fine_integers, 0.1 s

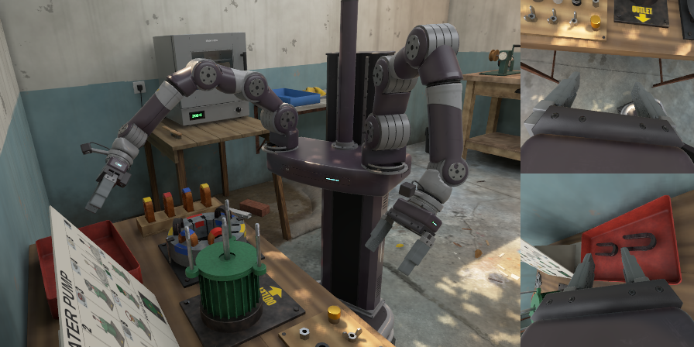R 687 -314 149, 76 24 -60, -12 -86 -50, 49. L 379 332 77, 59 -29 -75, -46 -89 -2, 94. Base. Camera 1075 573 532, -72 -61 -35, -63 77 -5
68719,-31388,14892,-24455,4580,-10923,4926,37880,33244,7652,27241,-6725,10326,9400,0,0,0

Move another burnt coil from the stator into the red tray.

66504,-28573,14894,-24883,2347,-11023,4926,37884,33232,7664,27238,-6726,10345,9400,-1,-2,-1
